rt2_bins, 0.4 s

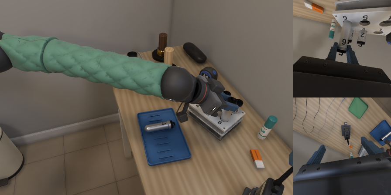R 606 -464 302, 0 0 -100, 0 100 0, 110. L 856 -303 135, 54 -67 -51, 78 63 -1, 28. Camera 366 -277 585, 63 32 -71, 45 -89 0

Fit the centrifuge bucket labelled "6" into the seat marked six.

0 128 128 128 128 128 128 0 128 128 126 128 128 128 255
